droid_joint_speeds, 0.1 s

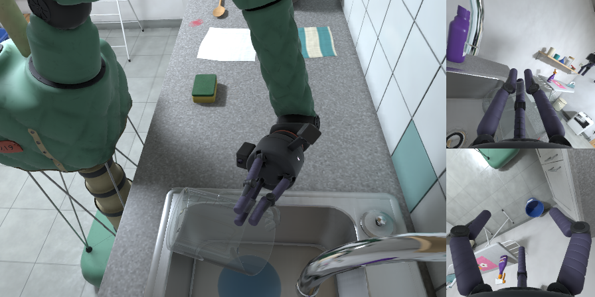R joints -30 34 2 95 -20 61 41, 493 40 280, 0 0 -100, 0 100 0, 102. L joints 71 40 8 93 87 96 76, 425 562 220, 90 -38 20, -37 -46 81, 15. Torso joints 350. Camera 634 577 618, -63 -11 -77, -8 99 -8

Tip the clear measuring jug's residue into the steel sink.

[0.00, 0.00, 0.00, 0.00, 0.00, 0.00, 0.00, 0.00, 0.00, 0.00, 0.00, 0.00, 0.00, 0.00, 0.00, 1.00, 0.000]
